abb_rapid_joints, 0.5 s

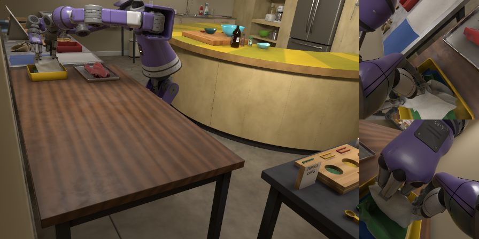R joints 84 32 -45 54 101 -83 -80, 600 -168 991, 11 21 -97, 1 98 21, 0, tips 15 37 125, 24 48 125, 6 49 125, -10 43 56. L joints 116 -6 -106 58 112 -54 -35, 521 -168 993, 11 20 -97, 1 98 20, 0, tips 14 -38 125, 24 -52 125, 7 -53 125, -10 -43 56. Torso joints 471. Base. Camera 786 1631 1409, -50 -76 -41, -85 52 8
T_ROB_R: MoveAbsJ [84.4,32.0,-45.4,54.4,101.2,-82.8,-79.8], vmax, fine, tool0;
T_ROB_R: g_MoveTo 0.0;
T_ROB_R: Set_thumb [15.3,36.7,125.2];
T_ROB_R: Set_index [24.4,47.8,124.9];
T_ROB_R: Set_middle [5.5,48.8,125.0];
T_ROB_R: Set_ring [-9.9,42.9,55.7];
T_ROB_L: MoveAbsJ [115.9,-6.1,-106.3,58.1,112.2,-53.8,-34.6], vmax, fine, tool0;
T_ROB_L: g_MoveTo 0.0;
T_ROB_L: Set_thumb [14.0,-38.5,124.6];
T_ROB_L: Set_index [24.2,-51.9,125.3];
T_ROB_L: Set_middle [7.0,-53.5,125.1];
T_ROB_L: Set_ring [-10.0,-42.9,55.5];
Set_torso [470.8];
Set_base [0.0,0.0,0.0];

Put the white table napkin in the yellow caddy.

T_ROB_R: MoveAbsJ [82.9,33.0,-43.9,50.5,102.5,-83.6,-85.7], vmax, fine, tool0;
T_ROB_R: Set_thumb [16.0,51.9,120.3];
T_ROB_R: Set_index [21.8,41.7,123.0];
T_ROB_R: Set_middle [5.6,44.9,123.0];
T_ROB_R: Set_ring [-9.8,42.0,56.3];
T_ROB_L: MoveAbsJ [112.0,-12.2,-104.5,49.9,108.1,-55.8,-35.3], vmax, fine, tool0;
T_ROB_L: Set_thumb [16.5,-51.6,120.1];
T_ROB_L: Set_index [22.5,-46.2,123.3];
T_ROB_L: Set_middle [6.2,-48.1,122.6];
T_ROB_L: Set_ring [-10.0,-43.0,55.4];
Set_torso [469.7];
Set_base [0.0,0.1,0.0];
